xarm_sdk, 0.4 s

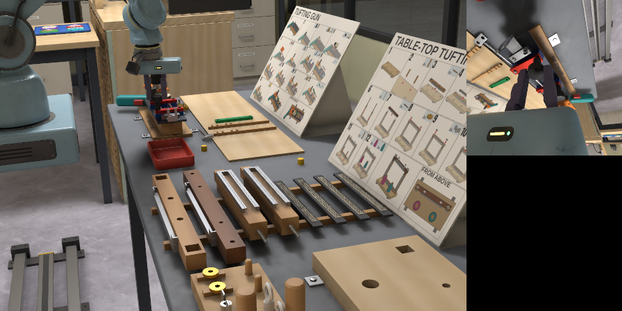R 372 121 859, 1 1 -100, -95 32 0, 25. Base. Camera 177 -1373 1218, 24 91 -33, 96 -27 -4
arm.set_servo_cartesian([372.0, 121.0, 858.7, -179.9, 0.5, -108.5])
arm.set_gripper_position(293)
base.move(0.0, 0.0, 0.0)

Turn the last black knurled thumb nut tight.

arm.set_servo_cartesian([379.5, 129.0, 858.6, -180.4, 0.6, -160.1])
arm.set_gripper_position(179)
base.move(0.0, 0.1, 0.0)
